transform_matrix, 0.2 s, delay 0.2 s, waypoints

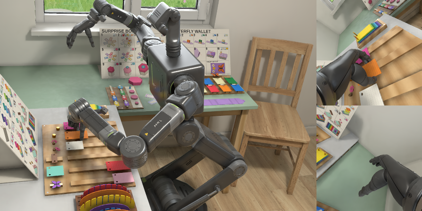R 368 -429 255, 0 0 -100, 100 0 0, 96, tips 15 -12 123, 21 106 124, 4 106 125, -13 107 122, -28 104 102. L 445 5 18, 0 -1 -100, 7 100 -1, 52, tips 15 -13 125, 23 -80 125, 6 -80 125, -10 -40 60, -21 -40 55. Base. Camera 711 1493 1060, -33 -80 -50, -94 33 10
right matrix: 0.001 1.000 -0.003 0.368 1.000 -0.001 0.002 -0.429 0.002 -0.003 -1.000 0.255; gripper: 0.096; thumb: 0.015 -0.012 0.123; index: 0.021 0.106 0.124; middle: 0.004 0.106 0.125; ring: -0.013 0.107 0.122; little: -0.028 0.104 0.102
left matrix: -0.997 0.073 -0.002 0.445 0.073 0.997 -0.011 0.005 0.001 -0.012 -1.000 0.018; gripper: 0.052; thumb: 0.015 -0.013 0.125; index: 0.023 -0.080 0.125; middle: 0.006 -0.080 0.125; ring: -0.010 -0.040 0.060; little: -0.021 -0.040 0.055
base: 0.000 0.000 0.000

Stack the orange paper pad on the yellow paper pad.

right matrix: 0.001 1.000 -0.002 0.368 1.000 -0.001 0.001 -0.430 0.001 -0.002 -1.000 0.255
left matrix: -0.998 0.069 0.006 0.445 0.069 0.998 -0.012 0.005 -0.007 -0.011 -1.000 0.031; gripper: 0.037; thumb: 0.017 -0.041 0.119; index: 0.023 -0.065 0.123; middle: 0.006 -0.066 0.122; ring: -0.010 -0.041 0.058; little: -0.021 -0.041 0.052
base: 0.000 0.001 0.000
